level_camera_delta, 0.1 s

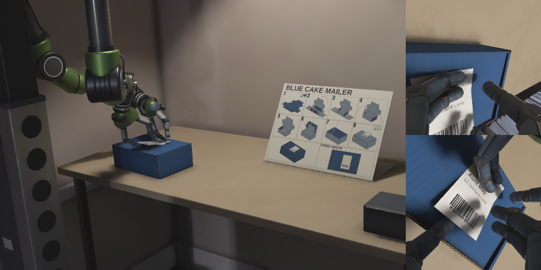R -248 521 1894, 47 82 32, 84 -52 11, 46, tips 0 -33 146, 12 31 147, -12 31 147. L -183 528 1946, 41 83 -38, 60 -56 -57, 23, tips 0 21 146, 12 -19 147, -12 -20 147. Base. Camera 1423, -2 26 96, 100 7 0

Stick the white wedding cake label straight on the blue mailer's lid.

R491502490499500502523t500489500i500512500m500512500 L497508500500500501520t500500500i500476504m500485503 B500500500
